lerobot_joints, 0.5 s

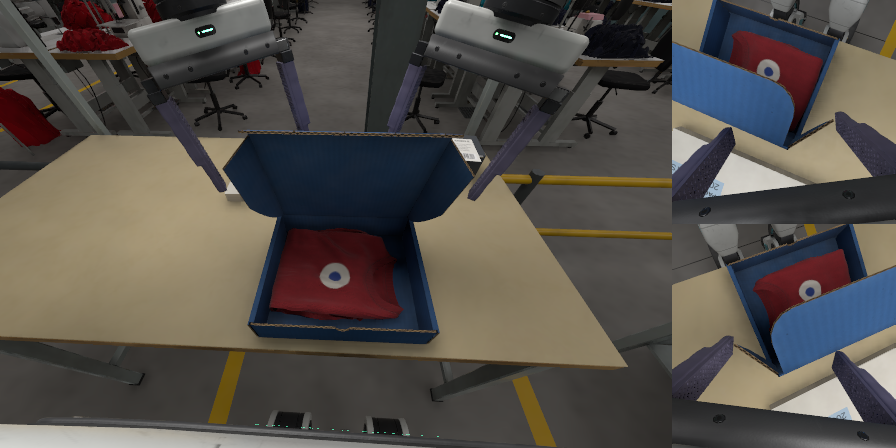R joints 110 35 -83 90 -61 100 -90, 439 -116 1055, -10 22 -97, 49 86 14, 125. L joints 114 36 -88 90 -59 98 -91, 438 122 1057, -9 -21 -97, -49 86 -14, 126. Torso joints 291. Base. Head 3 49. Camera 148 4 1257, 66 3 -75, 5 -100 0
{"right_j1.pos": 110.2, "right_j2.pos": 35.1, "right_j3.pos": -83.4, "right_j4.pos": 89.6, "right_j5.pos": -61.4, "right_j6.pos": 99.8, "right_j7.pos": -90.4, "right_grip.pos": 97, "left_j1.pos": 113.8, "left_j2.pos": 36.3, "left_j3.pos": -88.1, "left_j4.pos": 90.3, "left_j5.pos": -59.0, "left_j6.pos": 97.7, "left_j7.pos": -91.5, "left_grip.pos": 99, "t1.pos": 290.7, "forward.pos": 0.0, "left.pos": 0.0, "turn_left.pos": 0.0, "pan.pos": 2.9, "tilt.pos": 48.7}

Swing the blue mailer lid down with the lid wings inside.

{"right_j1.pos": 110.1, "right_j2.pos": 34.6, "right_j3.pos": -83.4, "right_j4.pos": 89.8, "right_j5.pos": -61.3, "right_j6.pos": 99.5, "right_j7.pos": -89.7, "right_grip.pos": 93, "left_j1.pos": 113.7, "left_j2.pos": 35.6, "left_j3.pos": -87.9, "left_j4.pos": 90.4, "left_j5.pos": -58.9, "left_j6.pos": 97.6, "left_j7.pos": -91.3, "left_grip.pos": 94, "t1.pos": 290.7, "forward.pos": -0.1, "left.pos": 0.0, "turn_left.pos": 0.0, "pan.pos": 3.0, "tilt.pos": 48.7}
